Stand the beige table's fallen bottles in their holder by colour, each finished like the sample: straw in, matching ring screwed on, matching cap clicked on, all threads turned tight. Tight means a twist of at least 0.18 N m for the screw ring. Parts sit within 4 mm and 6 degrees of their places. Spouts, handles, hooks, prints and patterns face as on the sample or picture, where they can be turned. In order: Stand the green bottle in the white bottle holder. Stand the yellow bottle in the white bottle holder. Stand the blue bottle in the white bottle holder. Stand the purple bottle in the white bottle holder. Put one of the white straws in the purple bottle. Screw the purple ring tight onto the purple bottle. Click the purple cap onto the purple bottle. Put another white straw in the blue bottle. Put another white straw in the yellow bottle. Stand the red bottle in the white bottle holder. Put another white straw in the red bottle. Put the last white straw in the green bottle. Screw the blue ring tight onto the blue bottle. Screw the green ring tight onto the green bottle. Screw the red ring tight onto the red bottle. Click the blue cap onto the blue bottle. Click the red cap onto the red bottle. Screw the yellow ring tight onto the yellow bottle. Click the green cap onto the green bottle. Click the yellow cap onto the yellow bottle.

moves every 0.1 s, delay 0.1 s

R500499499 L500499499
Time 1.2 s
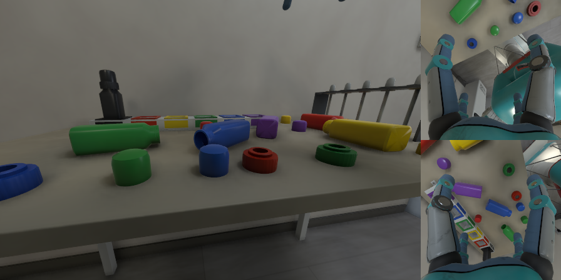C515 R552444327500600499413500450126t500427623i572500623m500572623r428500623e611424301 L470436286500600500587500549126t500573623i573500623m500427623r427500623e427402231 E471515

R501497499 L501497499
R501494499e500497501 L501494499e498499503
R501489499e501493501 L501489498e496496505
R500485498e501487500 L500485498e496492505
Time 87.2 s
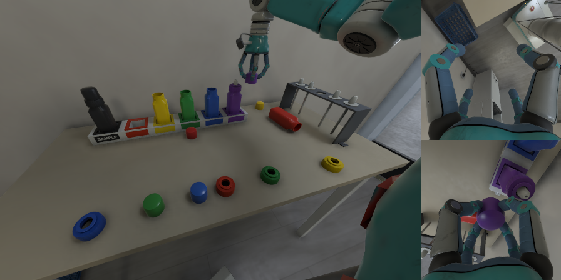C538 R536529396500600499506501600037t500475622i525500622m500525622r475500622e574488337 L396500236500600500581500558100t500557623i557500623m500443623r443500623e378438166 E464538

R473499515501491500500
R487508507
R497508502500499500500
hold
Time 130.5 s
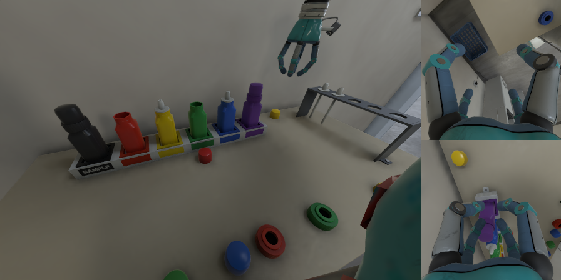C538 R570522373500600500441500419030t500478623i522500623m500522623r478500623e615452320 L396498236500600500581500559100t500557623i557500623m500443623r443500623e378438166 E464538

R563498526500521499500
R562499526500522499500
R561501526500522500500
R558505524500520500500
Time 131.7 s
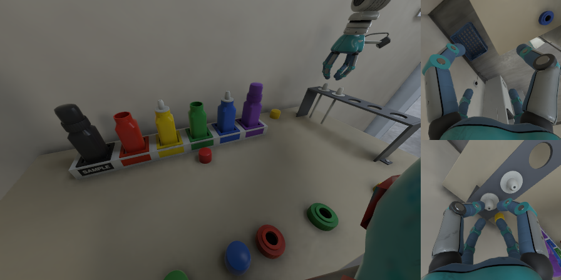C538 R618531394500600500406500465030t500478623i522500623m500522623r478500623e613462324 L396498236500600500581500559100t500557623i557500623m500443623r443500623e378438166 E464538

hold
hold
R500509501e496503503 Le500500500
R499519502t500501500i499500500m500499500r501500500
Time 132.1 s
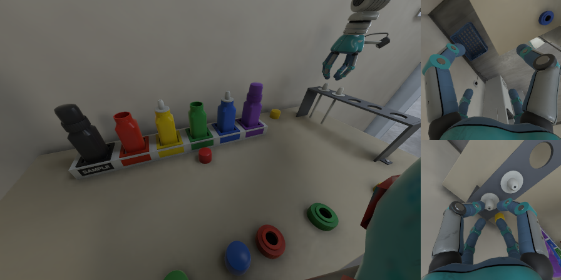C538 R618531394500600500406500466030t500478623i522500623m500522623r478500623e613462324 L396498236500600500581500559100t500557623i557500623m500443623r443500623e378438166 E464538

R498522502t500505498i494500498m500494498r506500498
R500519501t500502500i497500500m500497500r503500500
R500510500t500505498i494500498m500494498r506500498
Rt500499501i501500501m500501501r499500501
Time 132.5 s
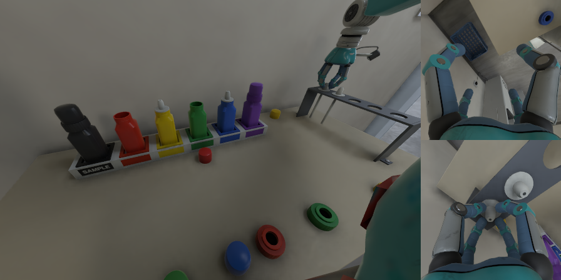C538 R618540395500600500406500466024t500481623i518500623m500518622r482500623e610467326 L396497236500600500581500558100t500557623i557500623m500443623r443500623e378437166 E464538

hold
Rt500502501i498500501m500498501r502500501
Rt500505500i496500500m500496500r504500500
R501499499i495500500m500495500r505500500
Rt500505500i495500500m500495500r505500500
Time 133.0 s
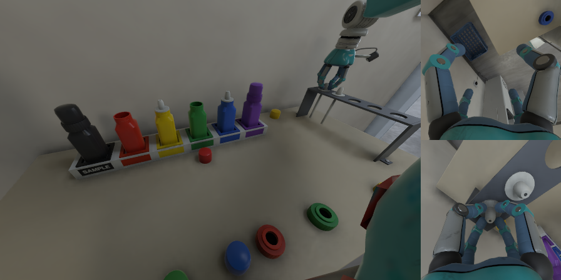C538 R618541395500600500406500466020t500483623i517500623m500517623r483500623e610467326 L396497236500600500581500559100t500557623i557500623m500443623r443500623e378437166 E464538

Rt500502499i497500499m500498499r503500499
Rt500505497i493500496m500493496r507500496
Rt500507495i489500493m500489493r512500493
Rt500507496i490500494m500489494r511500494
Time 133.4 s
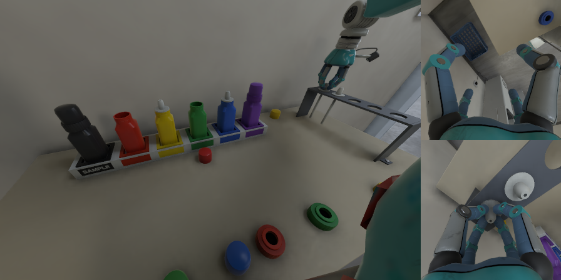C538 R618541395500600500406500466014t500487623i513500623m500514623r486500623e610467326 L396497236500600500581500559100t500557623i557500623m500443623r443500623e378437166 E464538

Ri491500496
Rm500491496
hold
hold
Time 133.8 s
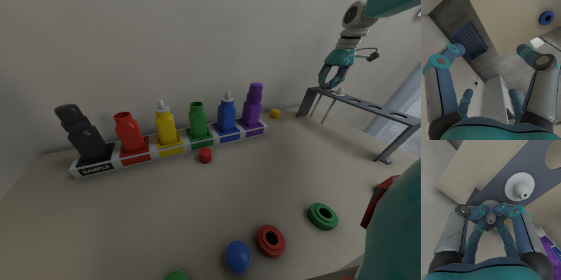C538 R618541395500600500406500466012t500487622i513500622m500513622r487500622e610467326 L396497236500600500581500559100t500557623i557500623m500443623r443500623e378437166 E464538

R500488500
R500475500
R501459499
R500447498
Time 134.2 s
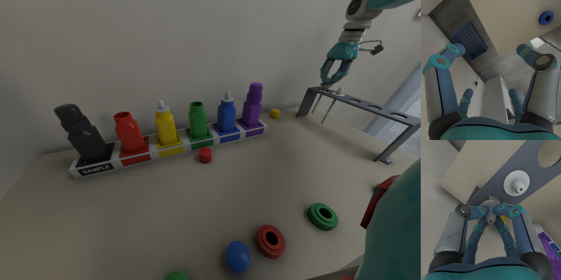C538 R618534395500600500406500465012t500487622i513500622m500513622r487500622e611465325 L396497236500600500581500559100t500557623i557500623m500443623r443500623e378437166 E464538

R500437498
R500432499
R501431499
R497435497
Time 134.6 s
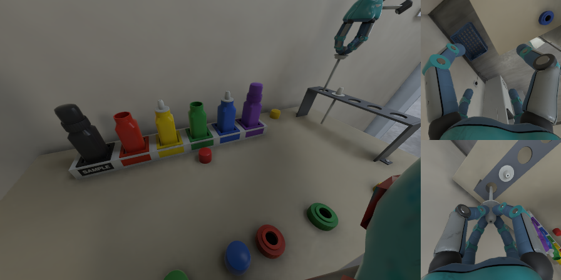C538 R618503395501600500406501465012t500487622i513500622m500513622r487500622e612452323 L396498236500600500581501559100t500557623i557500623m500443623r443500623e378437166 E464538

R477452491500500501500t500507497i490500494m500489494r512500494
R455471484t500509496i487500493m500486493r514500493
R441486479t500507497i489500494m500488494r512500494
R436494477t500508496i488500494m500486493r514500493e506490491
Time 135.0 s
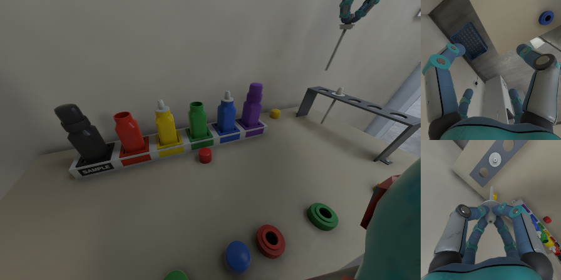C538 R604488391500600500406500465012t500488622i512500622m500513622r487500622e614447320 L396497236500600500581501558100t500557623i557500623m500443623r443500623e378437166 E464538

R434498477t500509495i487500493m500486492r515500492e500493497
R434499477
R434499477t500507496i489500494m500488494r512500493
R435499477t500506497i491500495m500490495r511500494
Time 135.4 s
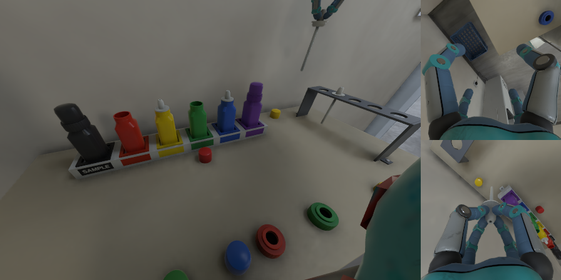C538 R573487379501600501406501465012t500488622i512500622m500513622r487500622e613444320 L396497236500600500581501558100t500557623i557500623m500443623r443500623e378437166 E464538

R434499477499500501500i492500496m500491495r510500495
R434499477
R435499477
R435498477500500501500
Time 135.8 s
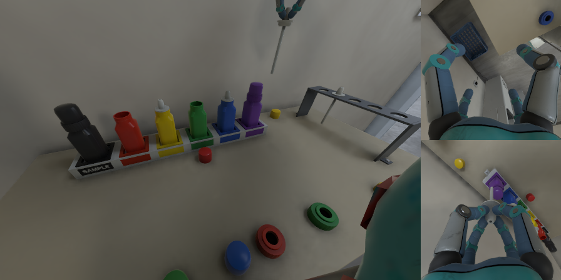C538 R548488370501600500406501465012t500488622i512500622m500513622r487500622e606446326 L396497236499600500581501559100t500557623i557500623m500443623r443500623e378437166 E464538

R435499477e461503521
R435499476
R435498476
R435499477
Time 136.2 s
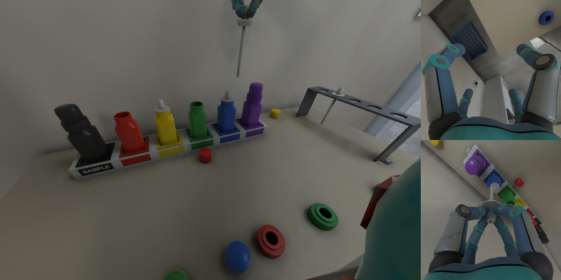C538 R519488360501600500406501465012t500488622i512500622m500513622r487500622e589449336 L396497236499600500581501559100t500557623i557500623m500443623r443500623e378437166 E464538

R436499477
R436499476500500501500
R436498477
R436498477e439497495
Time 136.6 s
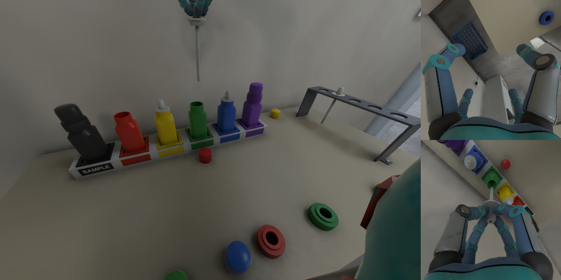C538 R491488350501600500406501465012t500488622i512500622m500513622r487500622e564451340 L396497236499600500581501559100t500557623i557500623m500443623r443500623e378437166 E464538

R435499477e438496489
R435500476e438497483
R436502476e438499477
R438504477e439498470
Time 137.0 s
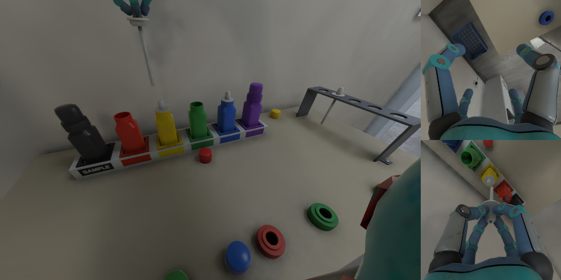C538 R462489340501600500406501465012t500488622i512500622m500513622r487500622e536450336 L396498236499600500581501558100t500557623i557500623m500443623r443500623e378438166 E464538

R450514481t500508496i489500494m499488494r513500493
R465524487t500509495i488500493m499487493r514500492
R482525494t500508496i489500494m499488494r512500493
R495521498t500506497i492500496m499491496r510500495
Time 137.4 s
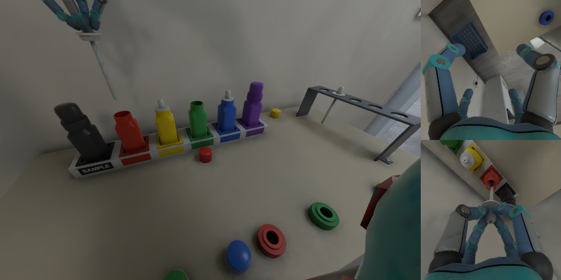C538 R443497333501600500406501465012t500488622i512500622m500513622r487500622e514452323 L396497236500600500581500558100t500557623i557500623m500443623r443500623e378437166 E464538

R500511499m499491496
R501503499
R501499500m499490495
hold
hold
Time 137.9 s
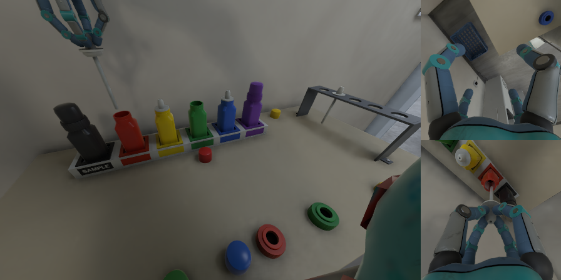C538 R442501333500600500406500465012t500488622i512500622m500513622r487500622e514454324 L396497236500600500581500559100t500557623i557500623m500443623r443500623e378437166 E464538

hold
R501508500501500500500 Le499495501
R501520502503500500500
R501534501
R501545500
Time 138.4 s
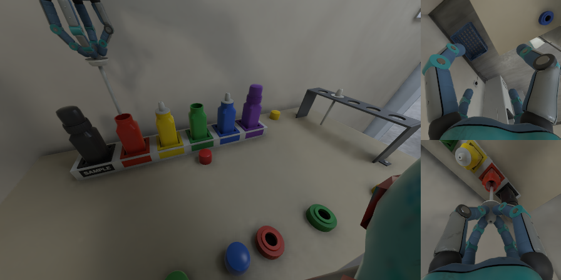C538 R442507334500600502406501465012t500488622i512500622m500513622r487500622e514457324 L396499236499600500581500559100t500557623i557500623m500443623r443500623e378438166 E464538

R500546500
R500543500
R501537500
R501531499
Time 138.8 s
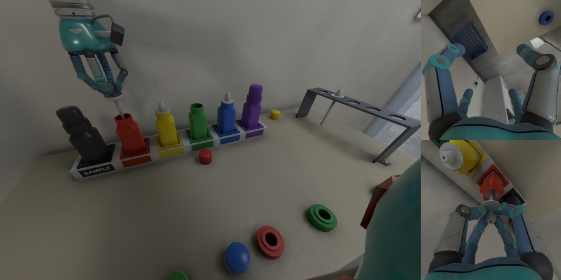C538 R442527334500600502406501465012t500488622i512500622m500513622r487500622e514469324 L396499236500600500581500558100t500557623i557500623m500443623r443500623e378438166 E464538

R500524500
R500517500
R501509499
hold
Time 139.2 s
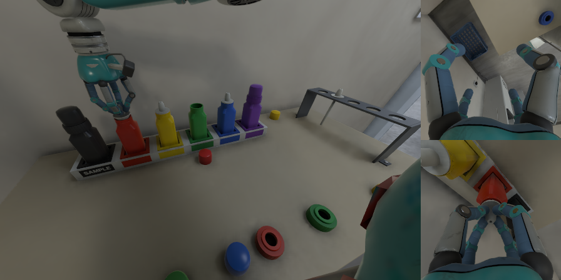C538 R442538334500600502406501465012t500488622i512500622m500513622r487500622e514475323 L396499236500600500581500559100t500557623i557500623m500443623r443500623e378438166 E464538

hold
R500499500500500499500t500505497i494501497m499492496r509501496
Rt500502499i498500499m500497499r503500499
R501499499t500499500i501500500m500501500r499500500
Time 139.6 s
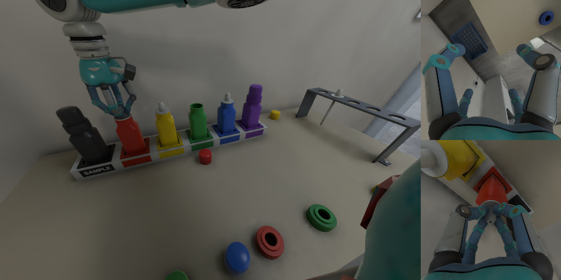C538 R443539334501600502406501465012t500488622i512500622m500513622r487500622e513476323 L396499236500600500581500559100t500557623i557500623m500443623r443500623e378438166 E464538

Rt500498500i502500500m500502500r498500500
Rt500497500i503500500m500503500r497500500
Rt500496500i504500500m500504500r496500500
hold
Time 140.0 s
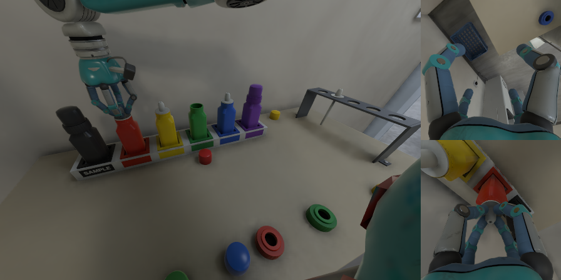C538 R443539334501600502406502465017t500485622i514500622m500515622r485500623e513476322 L396499236500600500581500559100t500557623i557500623m500443623r443500623e378438166 E464538

Rt500497500i503500500r497500500
R500496499t500495501i505500501m500504501r495500501
R500488499t500495501i505500501m500505501r495500500e501491502
R503478500i505500501
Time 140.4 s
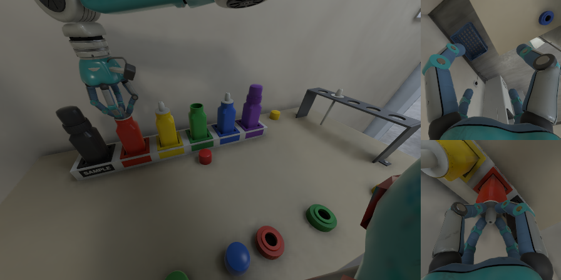C538 R443538333501600502406502465026t500480623i519500622m500519623r480500623e513474323 L396499236500600500581500558100t500557623i557500623m500443623r443500623e378438166 E464538

R518473504r498500500
R536473508i501500500m500501500r500500501
R552480513r501500500
R561488514m500499500r501500500
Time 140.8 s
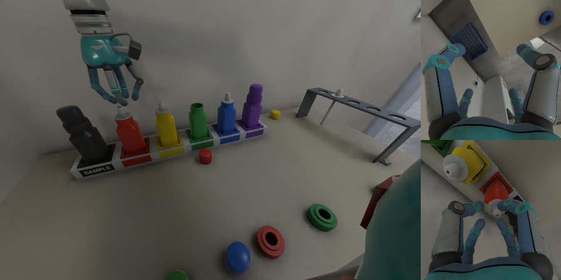C538 R450529336501600503406502465032t500477623i523500623m500523623r477500623e522469330 L396499236500600500581500558100t500557623i557500623m500443623r443500623e378438166 E464538

R565493515499500500500e563495523
R565494515e565492517
R565495515
R566496515
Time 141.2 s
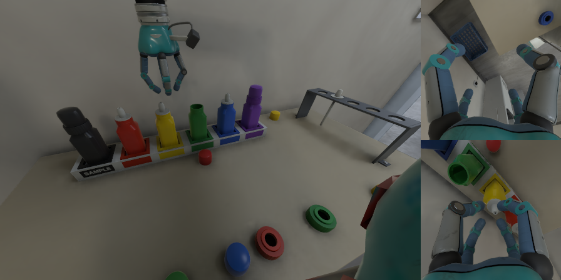C538 R481525343500600502406501465031t500477623i522500623m500522623r478500623e557466341 L396499236500600500581500558100t500557623i557500623m500443623r443500623e378438166 E464538

R565493516
R566494516
R566494516
R566495516e556483483
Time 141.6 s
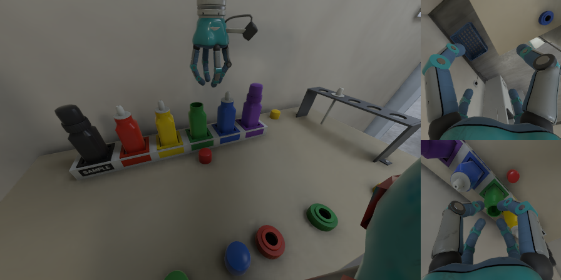C538 R506523350500600502406501465031t500477623i522500623m500522623r478500623e577463340 L396498236500600500581500559100t500557623i557500623m500443623r443500623e378438166 E464538

R565495517
R565494516499500500500
R566494516
R566494516
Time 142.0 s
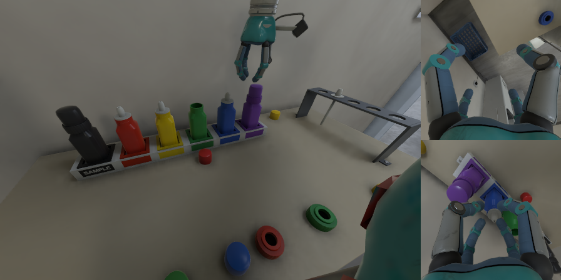C538 R534521357500600501406501465031t500477623i522500623m500522623r478500623e601456331 L396499236500600500581500559100t500557623i557500623m500443623r443500623e378438166 E464538

R566495516
R566495517
R565494516500500499500
R566494516
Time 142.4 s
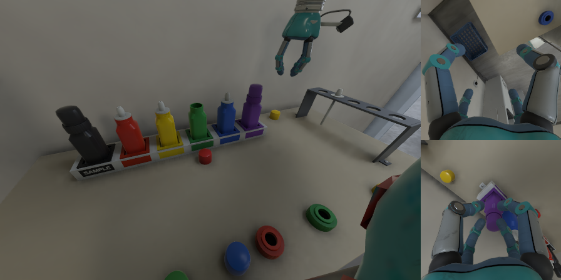C538 R562520365500600501406500465031t500477623i522500623m500522623r478500623e616448318 L396499236500600500581500558100t500557623i557500623m500443623r443500623e378438166 E464538

R566495516
R566495516
R566495516
R566497516
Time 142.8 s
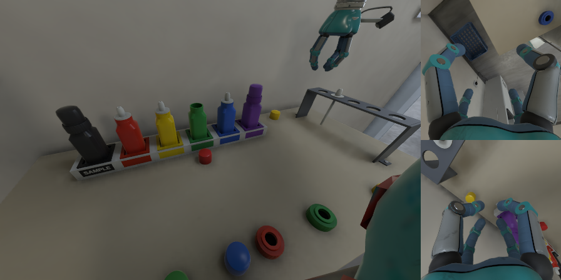C538 R594517373500600501406500465031t500477623i522500623m500522623r478500623e623441309 L396499236500600500581500558100t500557623i557500623m500443623r443500623e378438166 E464538

R565500516500500499500
R561506514499500499500
R540522509
R518536505
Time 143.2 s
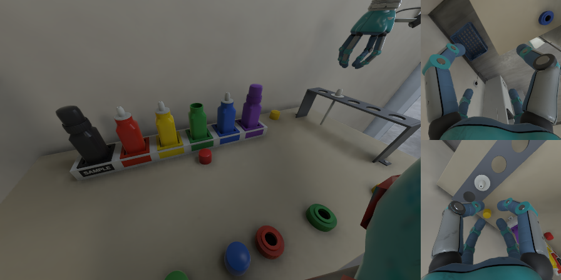C538 R618518379500600500406500466031t500477623i522500623m500522623r478500623e622443310 L396499236500600500581500559100t500557623i557500623m500443623r443500623e378438166 E464538

R504534502
R501523500
R500511499
hold
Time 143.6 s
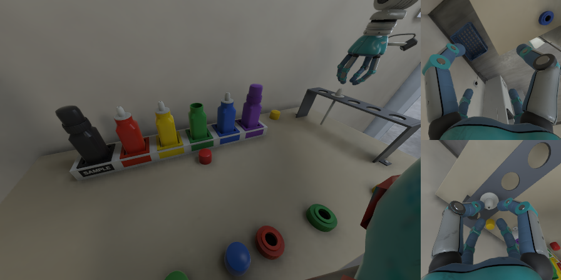C538 R623532380500600500406500466031t500477623i522500623m500522623r478500623e621450314 L396499236500600500581500559100t500557623i557500623m500443623r443500623e378438166 E464538

hold
hold
R500507502
R499516504501499500500t500503500i497500500m500497500r503500500
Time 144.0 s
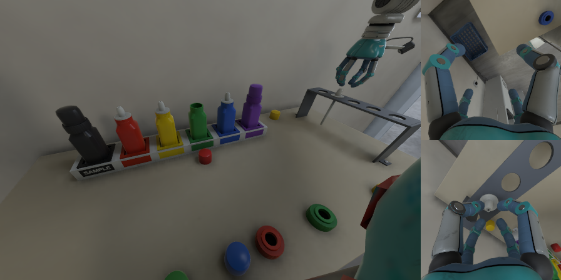C538 R623533380500600500406500466031t500477623i522500623m500522623r478500623e621451314 L396499236500600500581500559100t500557623i557500623m500443623r443500623e378438166 E464538

R499520503t500504498i496500498m500495498r505500498
R500517501t500503500i497500500m500498500r503500500e496508507
R500510500t500503499i496500499m500495498r505500498
Rt500506498i491500497m500490496r509500496
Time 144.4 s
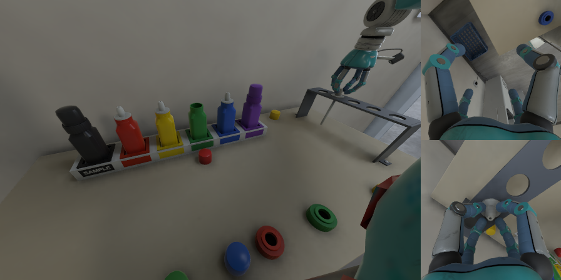C538 R623541382500600500406500465025t500481623i519500622m500519623r481500623e619454317 L396499236500600500581500558100t500557623i557500623m500443623r443500623e378438166 E464538

Rt500501500i499500500m500498500r502500500
Rt500502501i499500502m500500502r500500502
Rt500501502i504500503m500505503r495500503
Rt500503501i503500501
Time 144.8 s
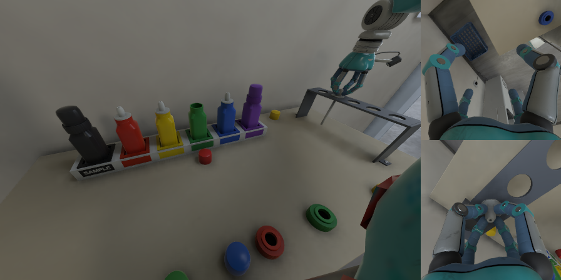C538 R623542382500600501406500465019t500484623i517500623m500516623r484500622e619454317 L396499236500600500581500559100t500557623i557500623m500443623r443500623e378438166 E464538

Rt500505500m500502500
Rt500503499i494500498m500494498r506500498
Rt500506497i487500495m500487495r513500495
Rt500501500i496500500m500495500r505500500
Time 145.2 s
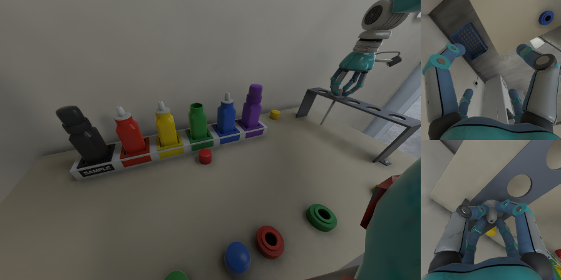C538 R623542382500600501406500465016t500487623i518500623m500517623r482500623e619454317 L396499236500600500581500559100t500557623i557500623m500443623r443500623e378438166 E464538

Rt500499500i502500501m500502501r500500501
Rt500504499i497500499m500495498r503500499
Rt500509495i490500494m500489493r510500494
Rt500510495i487500493m500486492r512500493
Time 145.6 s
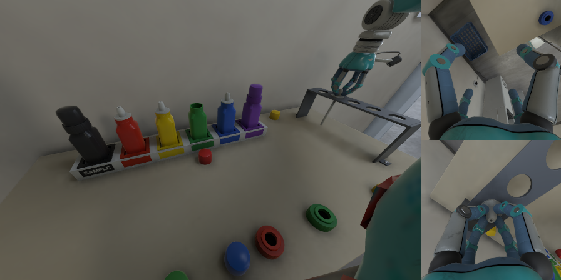C538 R623542382500600501406500465014t500488623i514500622m500515623r487500623e619454317 L396499236500600500581500559100t500557623i557500623m500443623r443500623e378438166 E464538

Rt500507496i491500495m500489494r508500495
Ri492500496m500490495
Rr508500496
Rm500489495
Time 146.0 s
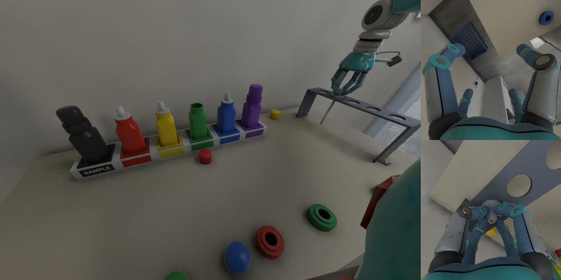C538 R623542382500600501406500465012t500489622i513500622m500514622r488500621e619454317 L396499236500600500581500559100t500557623i557500623m500443623r443500623e378438166 E464538

R500497499t500507496i491500495m500489494
R500488499m500488494r509500495
R501477499
R501462499t500508496i490500496r510500495
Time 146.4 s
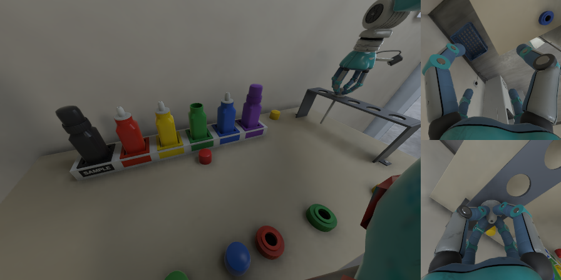C538 R623539381500600500406500465012t500489622i513500621m500514622r488500621e620452315 L396499236500600500581500559100t500557623i557500623m500443623r443500623e378438166 E464538

R500449499m500487493
R500439499i490500495
R501434499i489500495r510500495
R501433499499501500500t500509495i489500494r511500494
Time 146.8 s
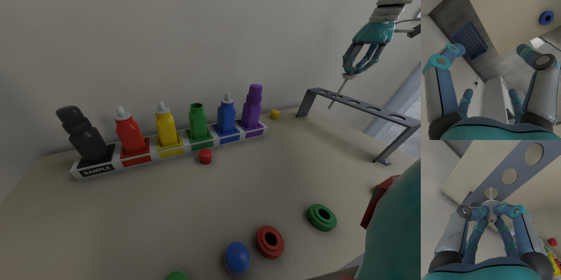C538 R623520382500600501406500465012t500489622i513500622m500514622r488500621e622445311 L396499236500600500581500559100t500557623i557500623m500443623r443500623e378438166 E464538

R497435498m500486492
R478450494t500510495i488500494m500485492r512500494
R457468490
R443483487500500501500
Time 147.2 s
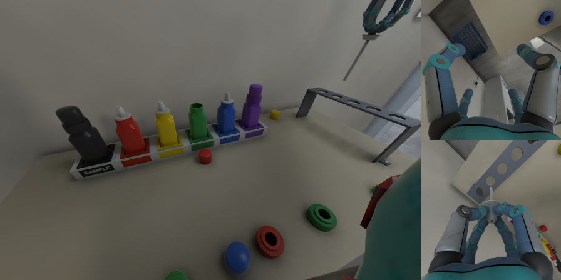C538 R619493381500600500406500465012t500489622i513500622m500514622r488500621e622440308 L396499236499600500581501558100t500557623i557500623m500443623r443500623e378438166 E464538

R437492486
R435497485
R434498485
R434499486
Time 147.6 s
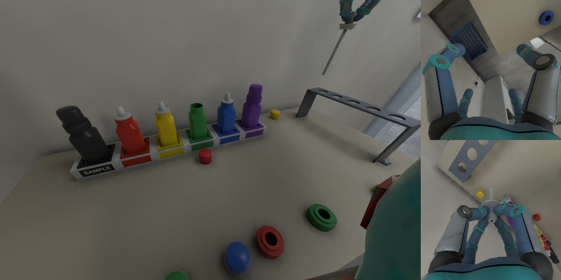C538 R589489374500600500406501465012t500489622i513500622m500514622r488500621e621439310 L396499236500600500581501558100t500557623i557500623m500443623r443500623e378438166 E464538

R433499486
R434499485e480509525
R435499485500500501500
R435498485
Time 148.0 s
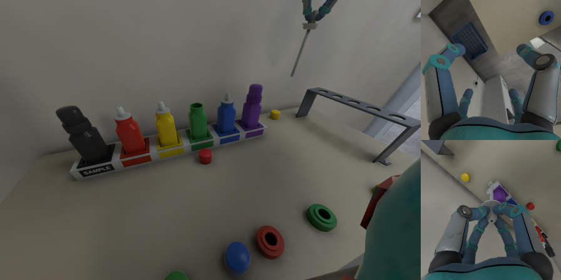C538 R564489368501600500406501465012t500489622i513500622m500514622r488500621e615443317 L396499236499600500581501558100t500557623i557500623m500443623r443500623e378438166 E464538

R435499485
R434499485
R434499485
R435499485
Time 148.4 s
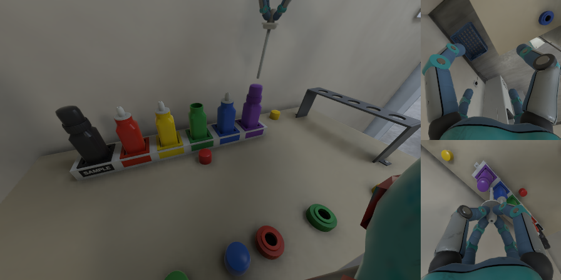C538 R535489362501600501406501465012t500489622i513500622m500514622r488500621e599448330 L396499236499600500581501559100t500557623i557500623m500443623r443500623e378438166 E464538

R435500484e447504519
R436503485500500501500
R438506485
R452516488
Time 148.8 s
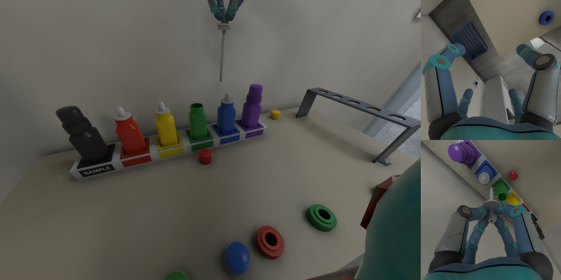C538 R507490355501600501406501465012t500489622i513500622m500514622r488500621e576451339 L396499236499600500581500559100t500557623i557500623m500443623r443500623e378438166 E464538

R468525492
R486526497i488501494m501485491r512501493
R497520499
R501510499i488501494m501485491r512501493
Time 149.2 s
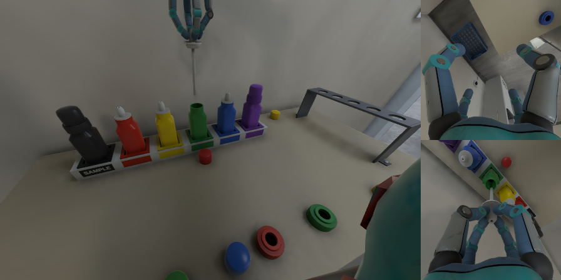C538 R491501352501600501406501465011t500489622i513500622m500514622r488500621e562457341 L396499236500600500581500558100t500557623i557500623m500443623r443500623e378438166 E464538

Rt500510494i488501494m501485492r512501493
hold
hold
Ri488501494m501485492r512501494
